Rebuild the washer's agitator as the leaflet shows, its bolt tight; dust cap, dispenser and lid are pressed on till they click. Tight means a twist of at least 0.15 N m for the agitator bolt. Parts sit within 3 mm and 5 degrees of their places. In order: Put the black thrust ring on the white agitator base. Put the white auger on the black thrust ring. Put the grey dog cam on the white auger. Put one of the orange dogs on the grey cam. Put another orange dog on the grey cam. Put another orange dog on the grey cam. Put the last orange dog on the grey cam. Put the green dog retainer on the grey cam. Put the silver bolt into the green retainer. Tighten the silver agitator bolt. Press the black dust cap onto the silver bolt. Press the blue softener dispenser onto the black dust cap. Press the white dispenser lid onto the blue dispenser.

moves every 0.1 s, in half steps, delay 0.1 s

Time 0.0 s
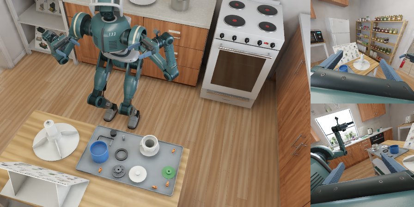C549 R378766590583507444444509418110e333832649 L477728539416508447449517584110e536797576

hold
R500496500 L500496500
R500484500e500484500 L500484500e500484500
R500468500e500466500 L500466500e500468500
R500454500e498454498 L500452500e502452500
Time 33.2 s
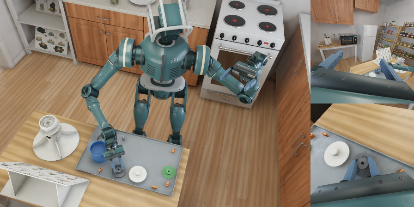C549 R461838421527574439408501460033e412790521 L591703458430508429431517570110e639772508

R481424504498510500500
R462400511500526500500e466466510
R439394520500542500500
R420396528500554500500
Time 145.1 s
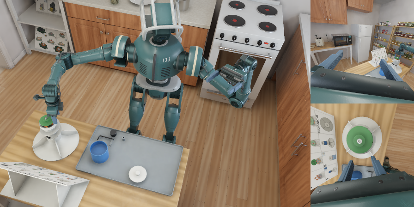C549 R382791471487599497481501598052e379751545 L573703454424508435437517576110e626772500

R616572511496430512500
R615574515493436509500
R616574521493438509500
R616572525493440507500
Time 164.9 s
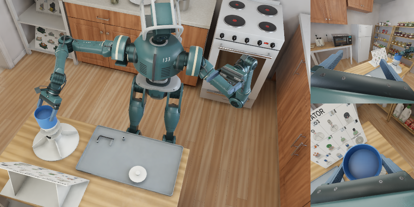C549 R361781470461576448420500560098e377742573 L573703454424508435437517576110e626772500

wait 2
R498506500
R498510500
R498516500
R498520500
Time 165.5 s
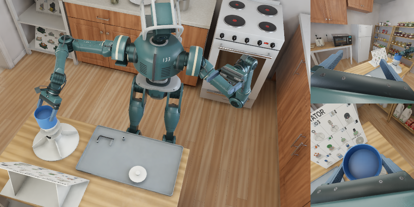C549 R361781470461576448420501560098e377742573 L573703454424507435437517576110e626772500

R498524500
R498530498504500501500
R498534498
R498538500
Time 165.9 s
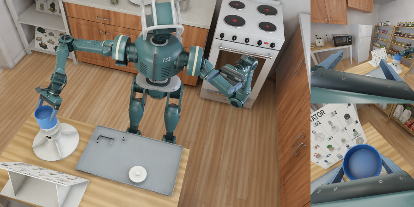C549 R361782470460575447421500561098e377742573 L574703454424507435437517575110e626772500

R496504497500500500500
R498504498504500499500
hold
hold
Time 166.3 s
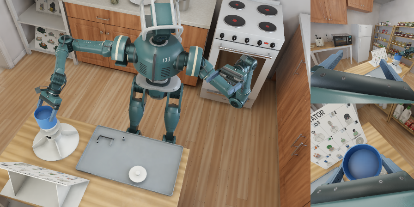C549 R361782469460575448421501561098e377742573 L573703454424508435437517576110e626772500

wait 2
R500504500504500499500
R500502500
R500498500
hold
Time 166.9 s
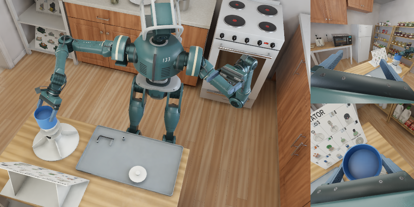C549 R361782469460576448421500561098e377742573 L573703454424508435437517576110e626772500

hold
hold
R502498502502500500512
hold
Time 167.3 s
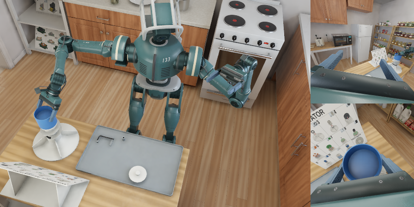C549 R361782469461576448421500561098e377742573 L573703454424508435437517576110e626772500

hold
hold
hold
hold
R502496502
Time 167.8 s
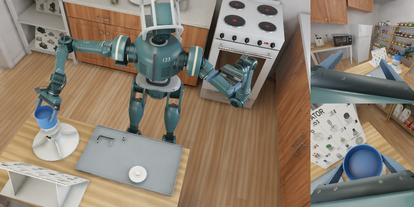C549 R361781469461576449421500561110e377742572 L573703454424508435437517576110e626772500

R512476516
R526450530
R546424532500496500500
R564416519500490500500
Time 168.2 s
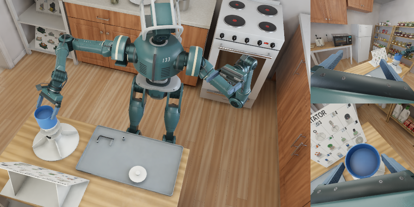C549 R365774474461576449420500561110e378740577 L573703454424508435437517576110e626772500

R591446480500470498500
R613488442498452498500
R621524425498450500500
R619544425498456500500
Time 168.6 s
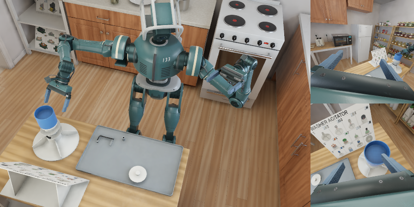C549 R384766468474576440408500540110e377744568 L573703454424508435437517576110e626772500

R616558431498460500500
R614564434498462500500e506540424
R611568438498466500500
R611570440498468500500
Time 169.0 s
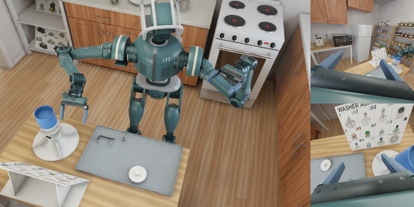C549 R409778453492575435401500512110e378753551 L573703454424508435437517576110e626772500

R610576444498468498500
R610576446498468498500
R608576450498468500500
R609578454498468500500
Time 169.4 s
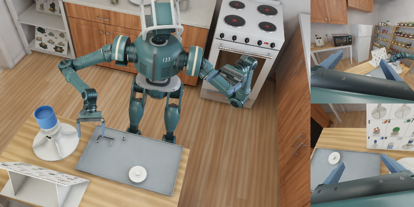C549 R432794441508575434401501489110e384764536 L573703454424508435437517575110e626772500

R611580456498468500500e547546436
R610580458498468498500
R610580462498468498500
R609582466498466500500
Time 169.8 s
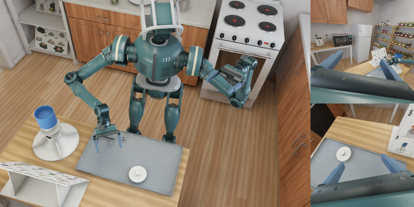C549 R455810432523574437406501466110e395775522 L573703454424508435437517575110e626772500

R609578468498464500500
R605572471498466498500
R590558478500476498500
R569542485
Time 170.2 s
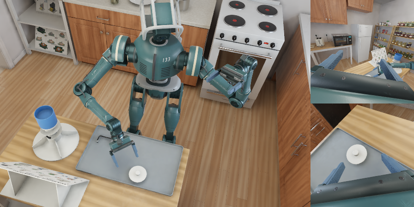C549 R478826425538574444417501444110e409782512 L573703454424508435437517575110e626772500

R537522493498498500500
R510510497
R498502500500500500500
R498500500
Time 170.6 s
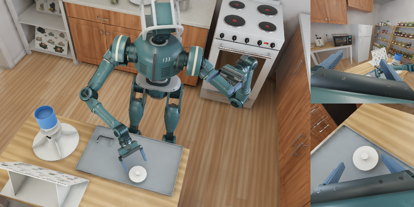C549 R485830424540573445418501442110e413784510 L573703454424508435437517576110e626772500

hold
R498500498500500500460
R499506494500500500460
R504512488500500500460
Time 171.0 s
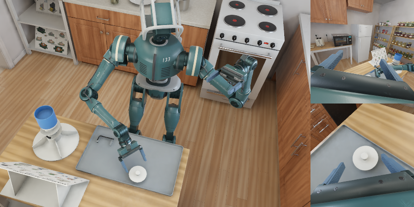C549 R485830423540573445418501442100e414784510 L573703454424508435437517576110e626772500

R504516486500500500460
R504516486498502500460
R504516488498500502462
R504516488
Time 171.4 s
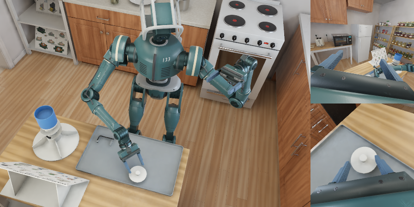C549 R485834421540573444418501443064e416785509 L573703454424508435437517576110e626772500

R504516486500500500500e514498488
R508516487
R508516487
R508514489
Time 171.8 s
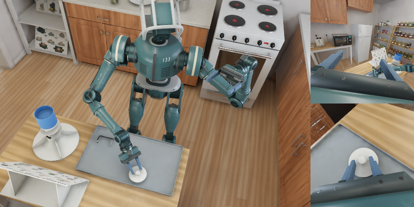C549 R487837418540573444418500442040e420785507 L573703454424508435437517576110e626772500

R505510495
hold
hold
hold
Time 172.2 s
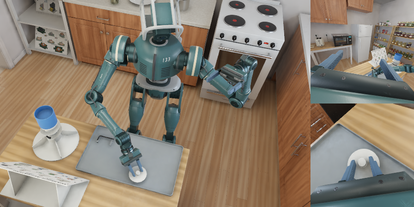C549 R487839417540573444418500442040e421785506 L573703454424508435437517576110e626772500

R500500500500500500475
hold
hold
hold
hold
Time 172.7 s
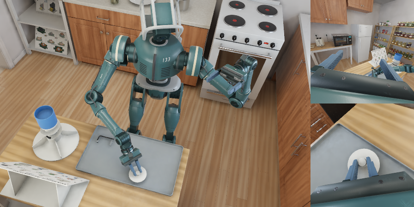C549 R487839417540573444418500442025e421785506 L573703454424508435437517576110e626772500

hold
R496486499
R488460500
R463434505500512500500
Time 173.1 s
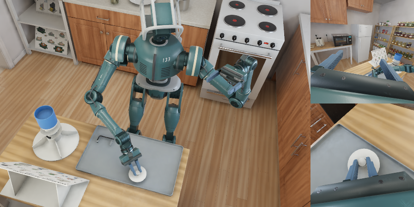C549 R486835417539573444418500442025e419784506 L573703454424508435437517576110e626772500

R430422511500534500500
R407416516500546500500
R396412521500546500500
R394412524500542500500
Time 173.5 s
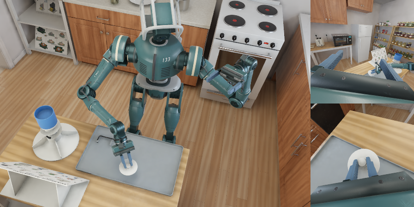C549 R469818420523573436406500467025e407780513 L573703454424508435437517576110e626772500

R396412527500538500500
R395414531500536502500e443456535
R395416534502534502500
R396418539502534500500
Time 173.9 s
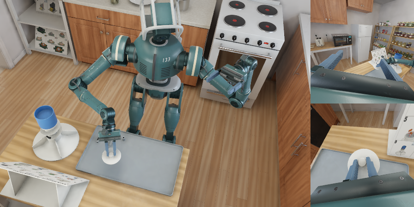C549 R447800427505573432400500492025e395772520 L573703454424508435437517576110e626772500

R396418543500534500500
R393420546500532500500
R392422550502532500500
R394426555502534500500
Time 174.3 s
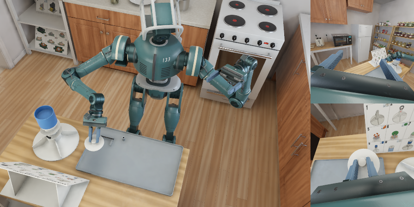C549 R425783437489573433401500516025e386763531 L573703454424508435437517576110e626772500

R393430559500534500500
R391434562500536500500
R390440566502536500500
R392450570502538500500
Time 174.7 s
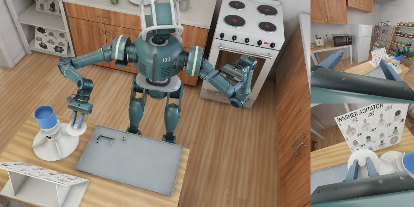C549 R403770450473573438408500540025e379755544 L573703454424508435437517576110e626772500

R393462575500542502500
R406480570500534502500
R426498559500520500500
R451506538
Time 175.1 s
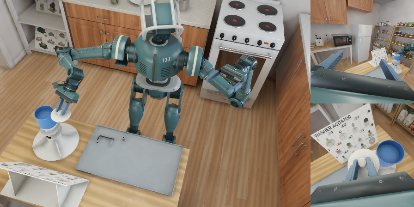C549 R383765465459573445420500560025e376748560 L573703454424508435437517576110e626772500

R480504517
R496502503
hold
hold
R473502505
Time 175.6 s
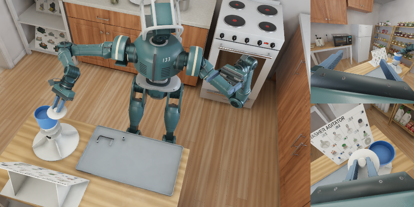C549 R381766467459573446420500561025e376746564 L573703454424508435437517576110e626772500

R444506509
R424508512
R422508514
R436508512502500502500
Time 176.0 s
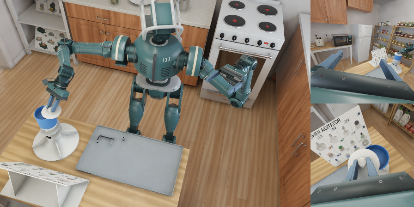C549 R369767469459573446420501561025e377742571 L573703454424508435437517576110e626772500

R457510508
R477506503
hold
hold
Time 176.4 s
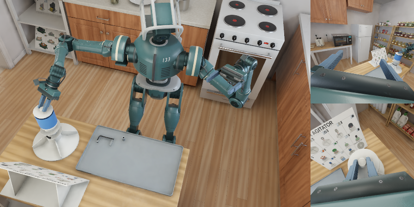C549 R361768470459573446420499560025e377741573 L573703454424508435437517576110e626772500

hold
hold
R502502498493500493500
R504504497490500487500
R502508498491500489500
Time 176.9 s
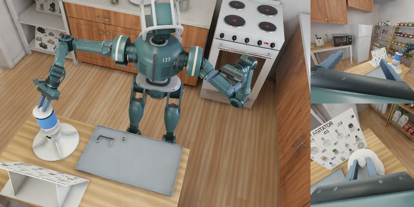C549 R361769470461573444420504561025e377740575 L573703454424508435437517576110e626772500

R500512500
R500510502
R498504502
R495504505
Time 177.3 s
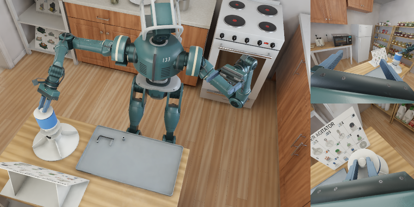C549 R361770470463573442421508560025e378739576 L573703454424508435437517576110e626772500

R493504507
R496504503504500503500
R498502500505500505500
R500502498505502507500
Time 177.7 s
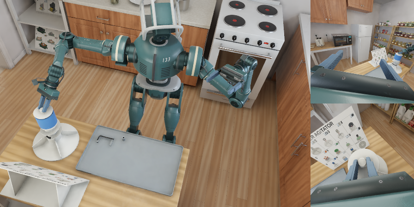C549 R360771471463573443420506560025e378739576 L573703454424508435437517576110e626772500

R500502498503500506500
R504504499503500504500
R504504499
R502504498502500502500
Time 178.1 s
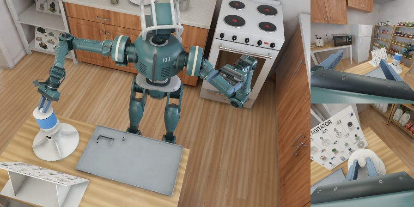C549 R361772470460573445421502561025e377741574 L573703454424508435437517576110e626772500

hold
hold
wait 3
R500506500
R500510500
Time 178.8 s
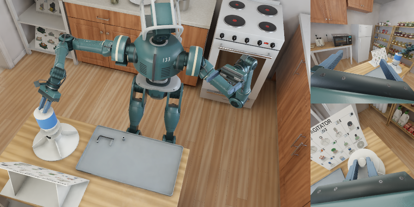C549 R361772470459573446421501561025e377741574 L573703454424508435437517576110e626772500

R500516500
R500520500
R500526500
R498502498500500500500
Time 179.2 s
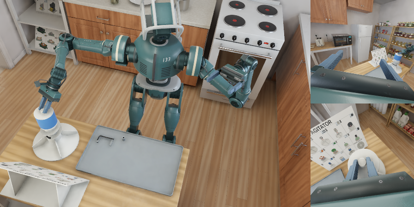C549 R361772470458572444421501561025e377740575 L573703454424507435437517576110e626772500

R498502500502500498500
hold
hold
R500502500
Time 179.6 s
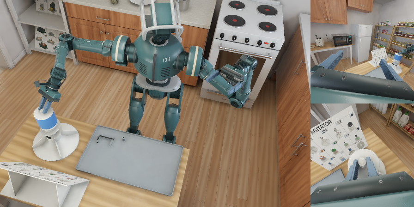C549 R361772470459572445421501561025e377740575 L573703454424508435437517576110e626772500

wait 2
R502500500502500498500
R502498500
R500496500
hold
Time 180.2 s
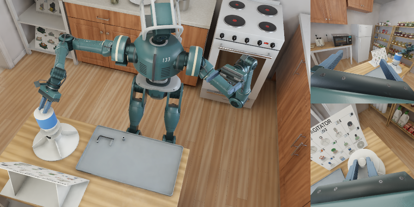C549 R361772470459573446421501561025e377741574 L573703454424508435437517576110e626772500

hold
R500496500500500500513
hold
hold
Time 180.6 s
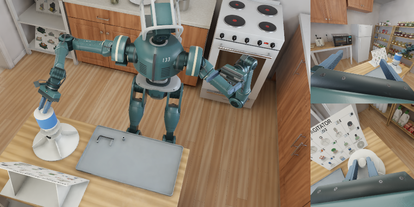C549 R361772470459573445421501561035e377741574 L573703454424508435437517576110e626772500

hold
hold
hold
R506496501
R521476507
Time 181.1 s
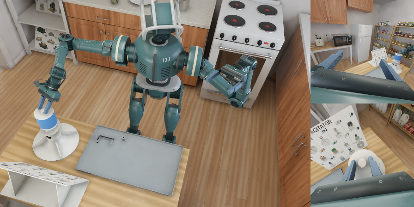C549 R361772470459573446421501561038e377741574 L573703454424508435437517576110e626772500

R541454507
R570440491
R587438469
R584446463
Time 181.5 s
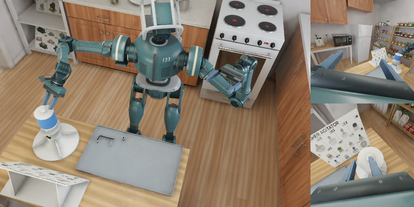C549 R374760469459573445420501561038e376745567 L573703454424508435437517576110e626772500

R565458468
R536476485
hold
R500500500
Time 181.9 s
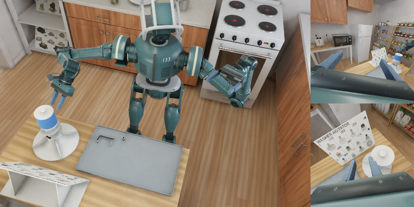C549 R383754465459573446421501561038e377749555 L573703454424508435437517576110e626772500

hold
hold
hold
hold
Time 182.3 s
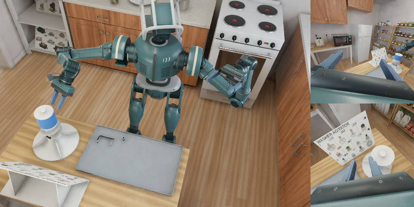C549 R383755465459573446421501561038e377749555 L573703454424508435437517576110e626772500

hold
hold
hold
hold
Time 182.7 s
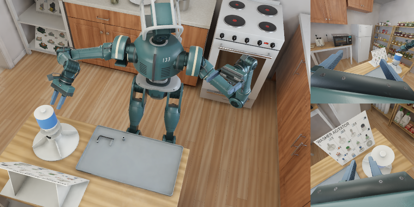C549 R383755465459573446421501561038e377749555 L573703454424508435437517576110e626772500

done
